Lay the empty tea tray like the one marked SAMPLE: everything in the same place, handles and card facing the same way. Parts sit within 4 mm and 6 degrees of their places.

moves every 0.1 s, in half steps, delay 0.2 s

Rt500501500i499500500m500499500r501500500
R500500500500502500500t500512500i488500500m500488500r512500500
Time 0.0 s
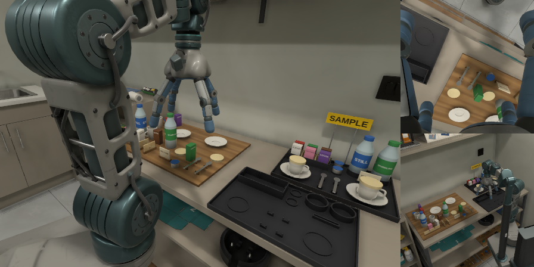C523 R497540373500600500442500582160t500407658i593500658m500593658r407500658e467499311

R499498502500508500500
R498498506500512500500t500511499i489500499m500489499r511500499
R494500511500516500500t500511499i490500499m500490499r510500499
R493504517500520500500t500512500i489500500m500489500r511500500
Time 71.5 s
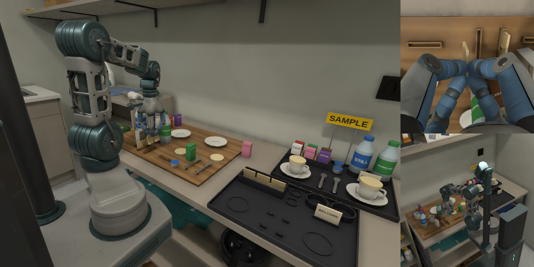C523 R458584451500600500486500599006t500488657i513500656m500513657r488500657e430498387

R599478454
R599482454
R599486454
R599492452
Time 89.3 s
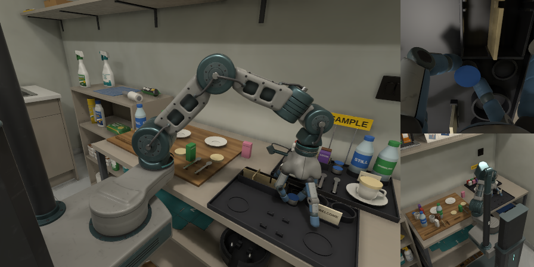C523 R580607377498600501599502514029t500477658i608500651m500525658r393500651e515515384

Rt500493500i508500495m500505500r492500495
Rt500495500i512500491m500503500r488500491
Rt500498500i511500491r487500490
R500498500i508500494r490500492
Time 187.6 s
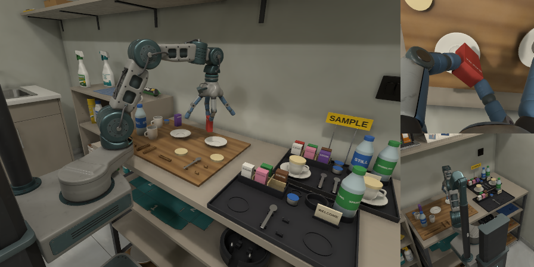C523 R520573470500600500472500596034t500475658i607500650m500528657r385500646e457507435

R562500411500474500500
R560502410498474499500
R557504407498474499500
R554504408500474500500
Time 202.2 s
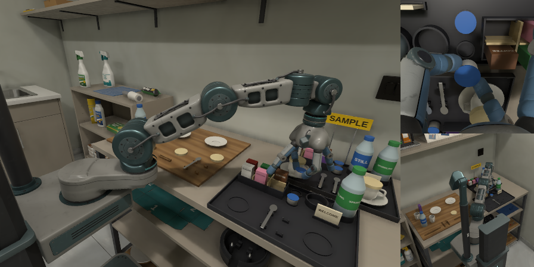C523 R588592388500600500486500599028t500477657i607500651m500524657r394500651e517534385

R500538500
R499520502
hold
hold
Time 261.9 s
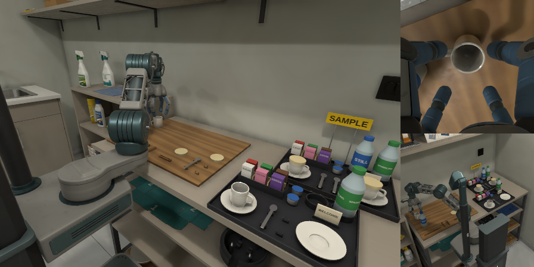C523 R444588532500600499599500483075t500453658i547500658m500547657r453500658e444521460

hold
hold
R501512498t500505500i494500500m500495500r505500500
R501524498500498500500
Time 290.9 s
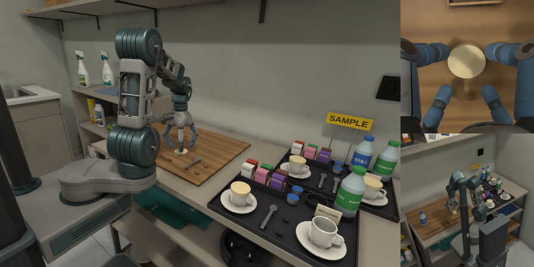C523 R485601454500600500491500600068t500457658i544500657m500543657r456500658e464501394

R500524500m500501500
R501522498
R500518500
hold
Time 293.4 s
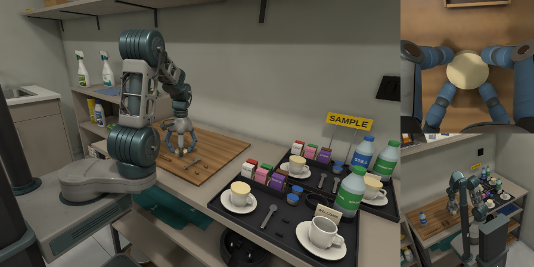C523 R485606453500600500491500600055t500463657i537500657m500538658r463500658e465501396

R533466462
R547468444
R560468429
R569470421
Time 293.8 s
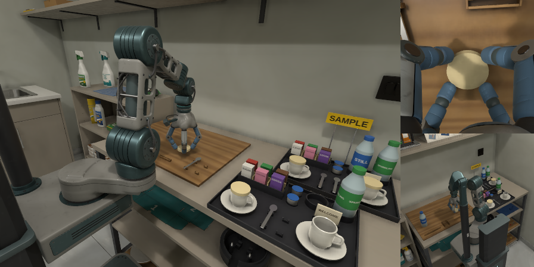C523 R491599446500600501491499600055t500463657i537500657m500538658r463500657e464500387

R572472418
R571476415e504502453
R571478414498502499500
R574480412
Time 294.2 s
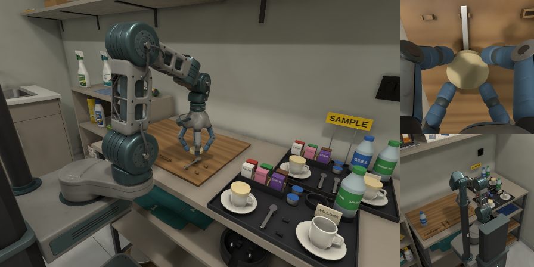C523 R506593429500600501491499600055t500463657i537500657m500538658r463500657e464500377

R573482416
R573482416
R573482414
R573484414
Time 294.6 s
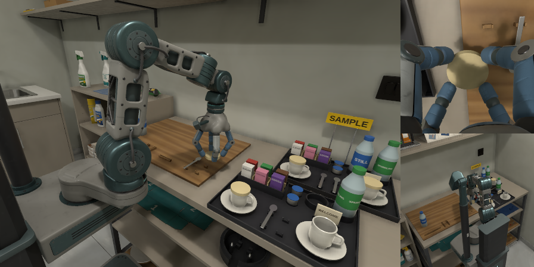C523 R522588410500600500492500600055t500463657i537500657m500538658r463500657e466500370

R573486416
R573486414
R575488415
R573490414
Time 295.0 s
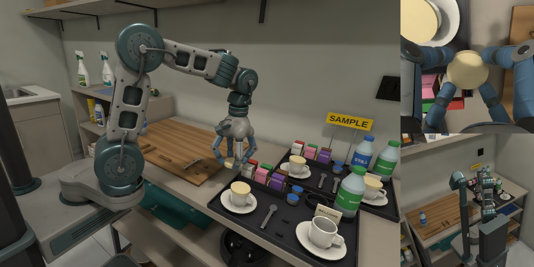C523 R537585392500600500492500600055t500463657i537500657m500538658r463500657e472502367

R573490414499502497500
R575490415e554526475
R575492415500502500500
R574494412500502500500
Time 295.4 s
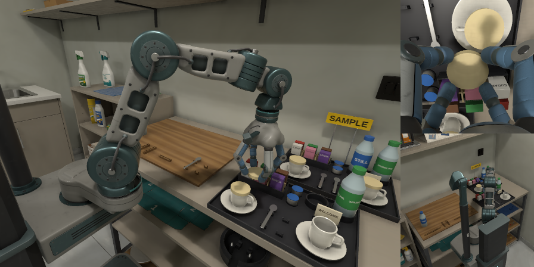C523 R553583373500600500493500600055t500463657i537500657m500538657r464500657e483506363

R573496414
R573498416
R572502418
R567508429
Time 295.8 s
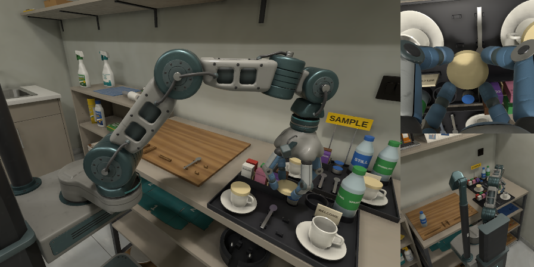C523 R569582355499600501493499600055t500463657i537500657m500538657r464500657e497515357

R555512440e562576478
R539516458499502497500e543564482
R525518474e526544489
R513512492e514522494
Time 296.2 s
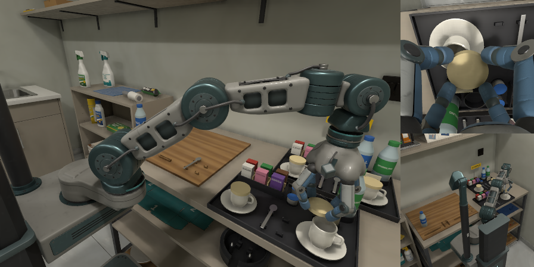C523 R580584341499600500494500600055t500463657i537500657m500538657r464500657e510530353

hold
hold
hold
R498510499499500491500
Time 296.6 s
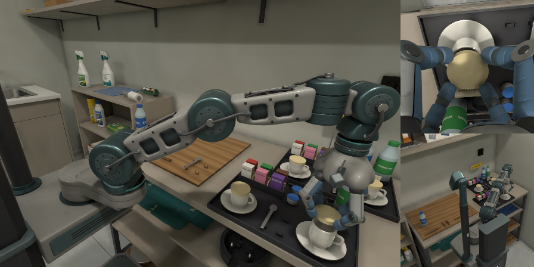C523 R582586340500600500494500600055t500463657i537500657m500538657r464500657e511533352

R495520496495500482500
R491522495494500479500
R494522500497500484500
R499518502499500491500
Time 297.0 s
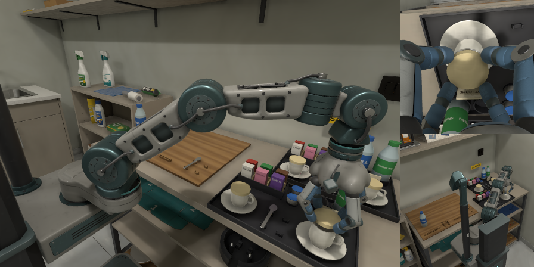C523 R581589339510599497494503600055t500463657i537500657m500538657r464500657e503525351

R503510499
R502504501500500500500m500496498r503501499
R504504499501500503500
R504506499503500509500
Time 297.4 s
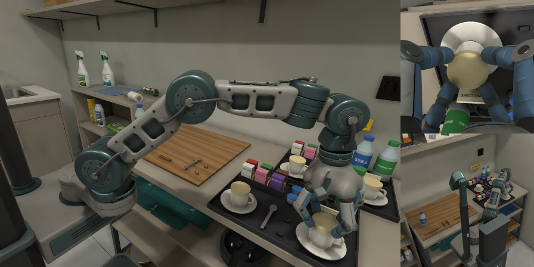C523 R581592340514599497495504600055t500463657i537500657m500537657r463500657e501523350

R504508499503500516500
R504510499503500518500
R502508501503500516500
R500506500m500498500r504500499
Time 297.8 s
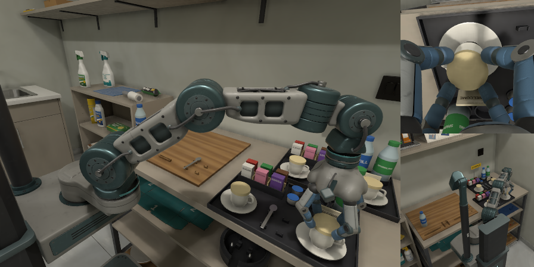C523 R582593339505600499494501600053t500464657i537500657m500536656r464500657e508529351

R500504500501500504500
hold
hold
hold
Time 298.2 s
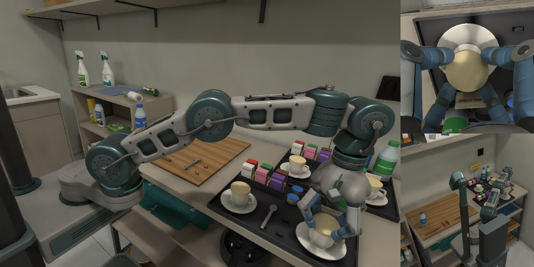C523 R582594339500600500494500600053t500464657i537500657m500537657r464500657e511533351

R499502502
R501500503
hold
hold
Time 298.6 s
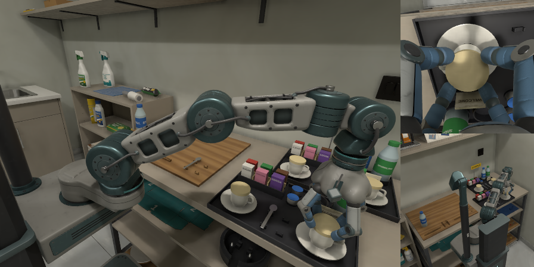C523 R582593340500600500494500600053t500464657i537500657m500537657r464500657e511533351

hold
Rt500501500i498500500m500499500r502500500
Rt500500499i501500500m500500499r500500501
Rt500498500i502500500m500502500r498500500
Rt500496500i504500500m500504500r497500499
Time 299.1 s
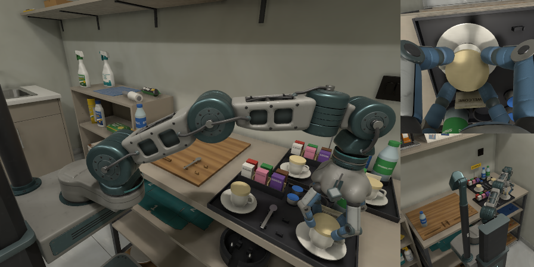C523 R582593340500600500494500600054t500464657i537500657m500537657r463500658e511533351

Rr497500499
Rm500501500
Rt500498500i501500500m500501500r498500500
hold
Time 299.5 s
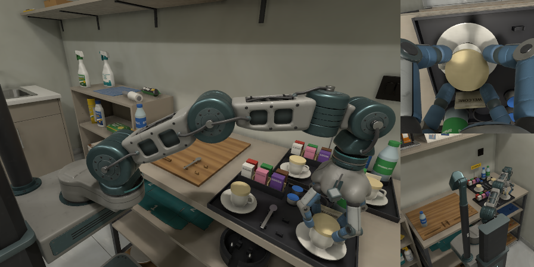C523 R582594340500600500494500600061t500460657i541500657m500540657r460500657e511533351

Rm500501500
Rm500501500
Rm500501500
Rt500504500i496500500m500497500r504500500
Rm500497500
Rt500504501m500497501r504500501
Rt500504501i496500501m500497501r504500501
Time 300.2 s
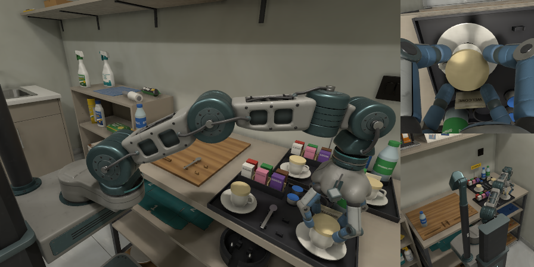C523 R582594340500600500494500600058t500462657i539500657m500539657r461500657e511533351

Rt500499500m500496500r505500500
Rt500502499i499500500m500499500r502500499
Rt500504498i496500498m500496498r505500498
Rt500505499m500496499
hold
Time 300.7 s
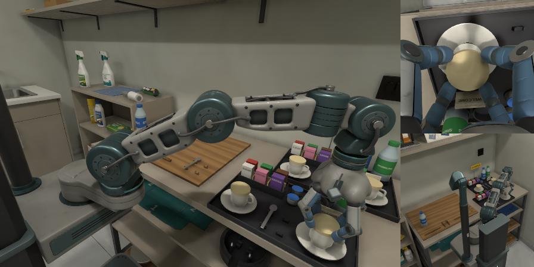C523 R582593340500600500494500600056t500463657i537500658m500538658r464500658e511533351

hold
Rm500496499
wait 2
R501500503
hold
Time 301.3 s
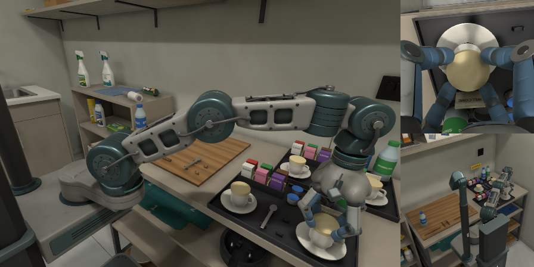C523 R582593340500600500494500600054t500464657i536500657m500538657r464500657e511533351

hold
R502500501
hold
hold
hold
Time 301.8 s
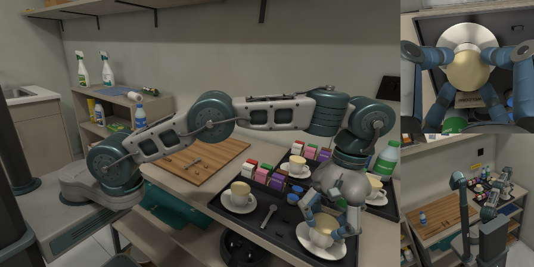C523 R582593340500600500494500600054t500464657i536500657m500537657r464500657e512534352

Rt500501500i499500500m500498500r502500500
Rt500499500i501500500m500501500r499500500
Rt500498500i502500500m500502500r498500500
Rt500496500i504500500m500504500r496500500
Ri504500500m500504500r496500500
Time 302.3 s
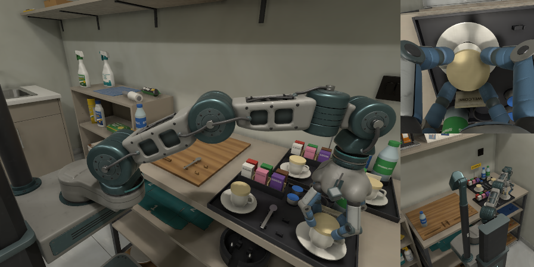C523 R582593340500600500494500600056t500463658i537500657m500538657r464500658e512534352

Rm500501500
R500500500t500498500i501500500r498500500
Rm500499500
Ri501500501m500501500r499500500
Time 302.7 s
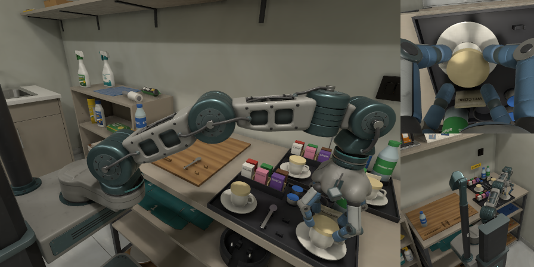C523 R583594340500600500494500600064t500458658i542500658m500542658r459500658e512534352

Rm500501500
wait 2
Rt500498500i502500500m500502500r498500500
hold
Rr498500500
hold
R499492502
R500476500
R494466505500498500500e496484511
R485466514501494498500e483458515
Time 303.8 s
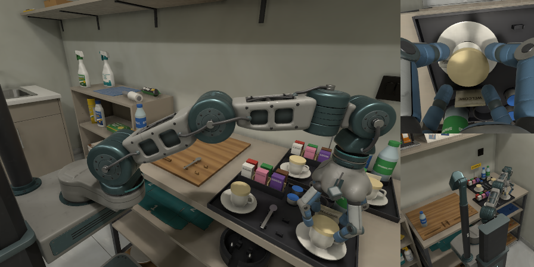C523 R583591340500600500494500600068t500457658i543500658m500544658r457500658e512534352

R473468531499490497500
R456468547499486497500
R441470561499486496500
R430472570499486496500
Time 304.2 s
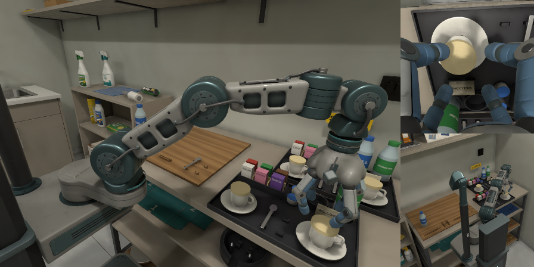C523 R577585346502600499487501599068t500457658i544500658m500544658r457500658e505522356

R423474578501484498500
R422476582501484498500
R422478580501484498500
R420478580501486498500
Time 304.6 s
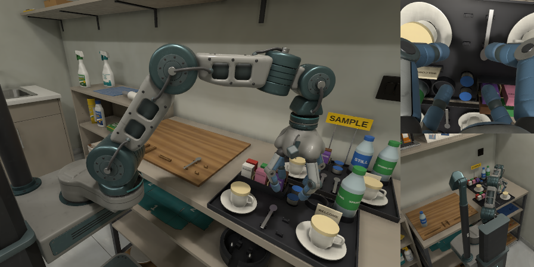C523 R562579362506600499476502597068t500457658i544500658m500544658r457500658e486508361

R422480582500486500500
R422480582501486498500
R422482582501486498500
R422482582501486498500e442488498
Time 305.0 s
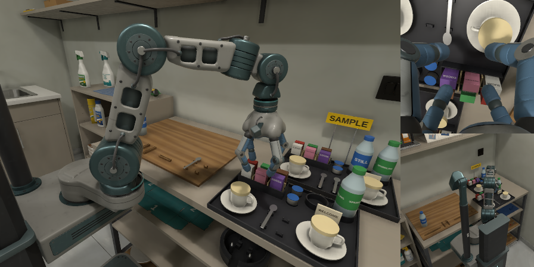C523 R546574379509600500466503594068t500457658i544500658m500544658r457500658e470501364

R423484583502486501500
R422484580502486501500
R423484583503486499500
R423484585503486499500
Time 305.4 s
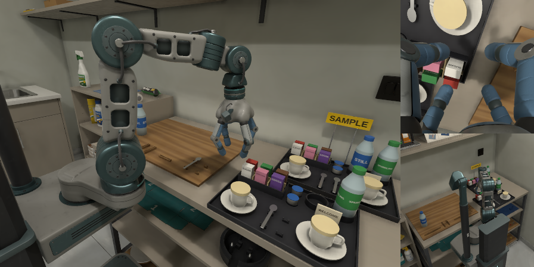C523 R529571396511599501457503590068t500457658i544500658m500544658r457500658e457499364

R422484582503486499500
R422486582503486499500
R422486582504486499500
R423486583504486501500
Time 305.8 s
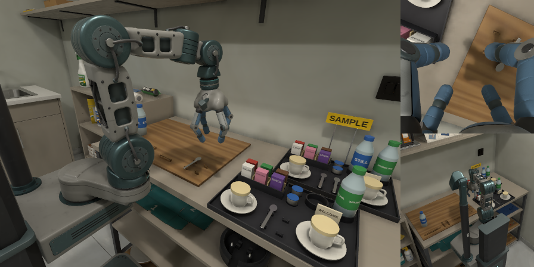C523 R512568414513599504448503586068t500457658i544500658m500544658r457500658e451499362

R423486583504486501500
R422488582504484499500
R422488580504484499500
R422486580506486502500
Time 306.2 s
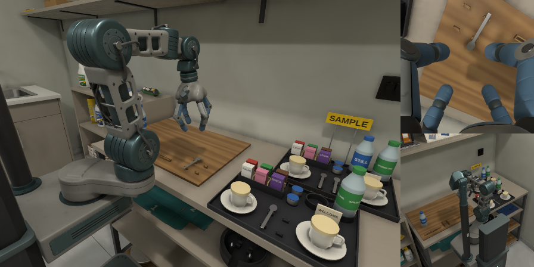C523 R496565431513599508440502580068t500457658i544500658m500544658r457500658e452500363

R423488583506486502500
R422488582504486499500
R422488582504486499500
R422490582504486499500
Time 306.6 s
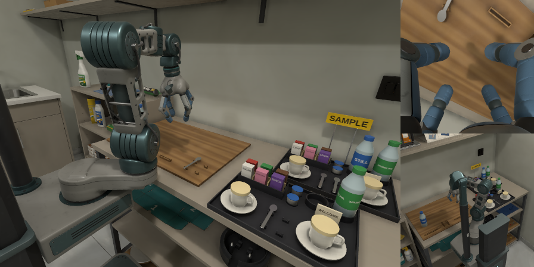C523 R479562448513598513432499573068t500457658i544500658m500544658r457500658e457500371

R422490580504486499500
R422490580503484499500
R422492582503484497500
R422494582505486497500
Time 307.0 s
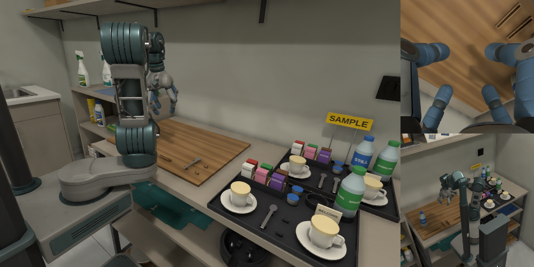C523 R463560466512598516424498565068t500457658i544500658m500544658r457500658e458499386

R422494582505486497500
R424494581504484495500
R422498580504484495500
R422500580506484495500
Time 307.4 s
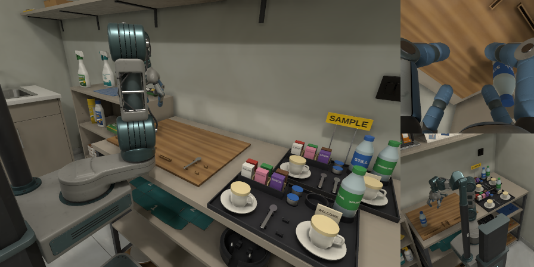C523 R446559483513597520418499557068t500457658i544500658m500544658r457500658e452499403

R430502574505484497500
R440506565505486497500
R453510550505488497500
R467514531505488497500
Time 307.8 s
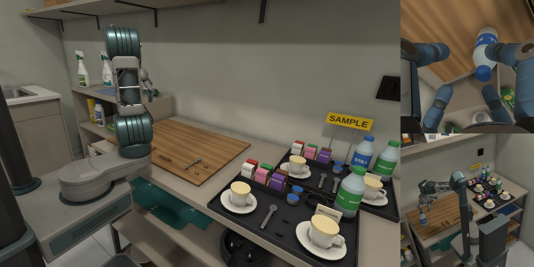C523 R431560499513596524412500547068t500457658i544500658m500544658r457500658e442500418

R482512517e497508510
R494506506502496501500e503508503
hold
hold
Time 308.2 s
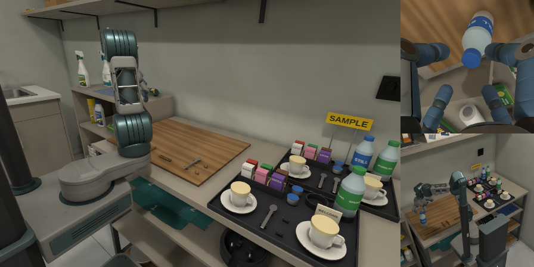C523 R426562504513596526409500542068t500457658i544500658m500544658r457500658e440501422

hold
R500506500t500505500i494500500m500495500r505500500
R501512498
R501516498t500505500i494500500m500495500r505500500
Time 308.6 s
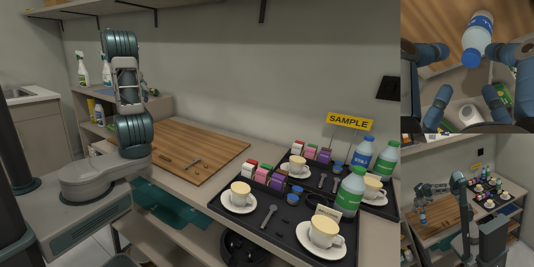C523 R426562504512596527409500542066t500458658i542500658m500543658r457500658e441501422

R501516498t500505500i494500500m500495500r505500500
R500514500t500505500i494500500m500495500r505500500
R500514500t500505500i494500500m500495500r505500500
R500514500t500505500i494500500m500495500r505500500
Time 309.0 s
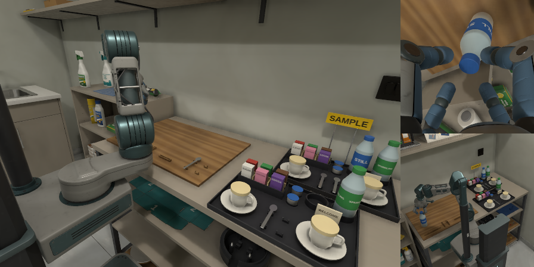C523 R426566504512596527409500542052t500465658i535500658m500536658r464500658e441502421

R500516500t500505500i494500500m500495500r505500500
R500516500t500505500i494500500m500495500r505500500
R500514500t500505500i494500500m500495500r505500500
Rt500505500i494500500m500495500r505500500
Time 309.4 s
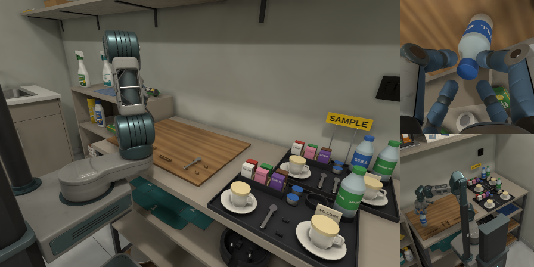C523 R426569504512596527409500542040t500471658i528500658m500530657r470500658e442502421

R500502500t500505500i494500500m500495500r505500500
Rt500506500i499500500m500495500r505500500
Rt500506500m500495500r502500500
Rt500500499m500495500r500500499
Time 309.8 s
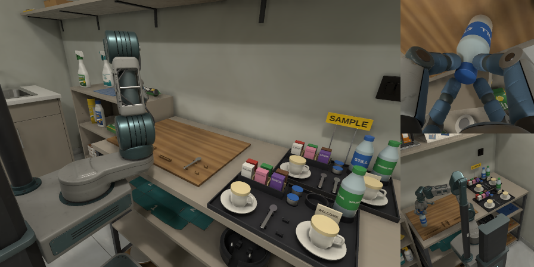C523 R426570504512596527409500542029t500477658i523500658m500525658r474500658e442502421

Rt500504498i493500497m500495498r506500497
Rt500512494i481500491m500484492r518500492
Rt500520491i472500485m500475486r528500486
Rt500521489i470500482m500472483r530500483
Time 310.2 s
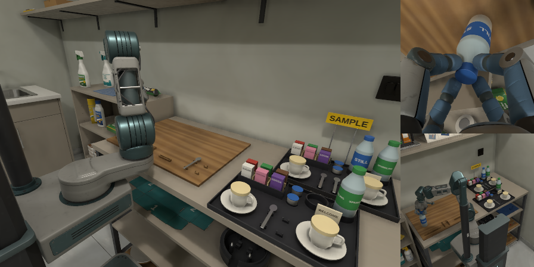C523 R426570504512596527409500542025t500478657i522500657m500522657r476500657e442502421

R500498500i471500483m500472483
R500494500
R501482498
R506468495500502500500r529500484
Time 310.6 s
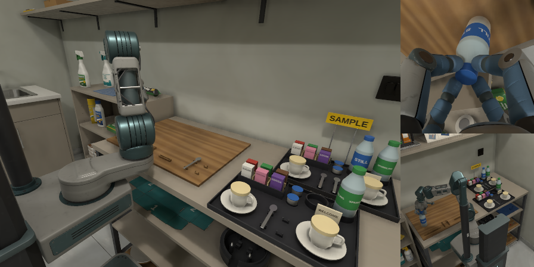C523 R426570504512596526409500542023t500479657i521500657m500521657r477500657e442502421

R520460483500506500500
R536454472502510501500
R559456454500512500500
R573460441498512499500
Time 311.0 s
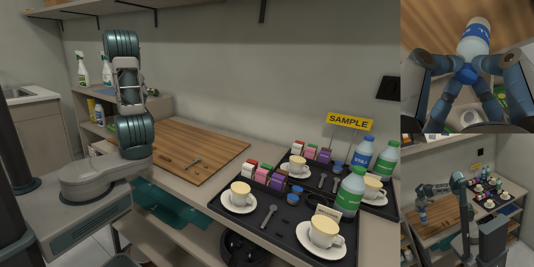C523 R430562501513596527411499545023t500479657i521500657m500521657r477500657e443501418

R579468435498512499500
R581472431498512499500
R584476428498512499500
R584480428498512499500
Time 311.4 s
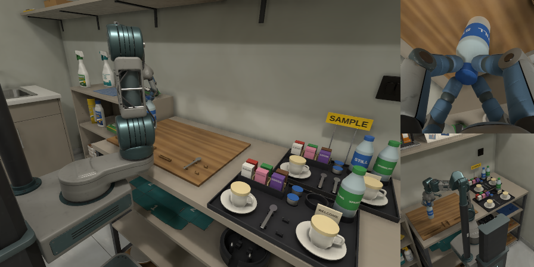C523 R446555488515596525415499553023t500479657i521500657m500521657r477500657e450499406

R582484425499512497500
R582486425499512497500
R580486425496512499500
R581486423496512499500
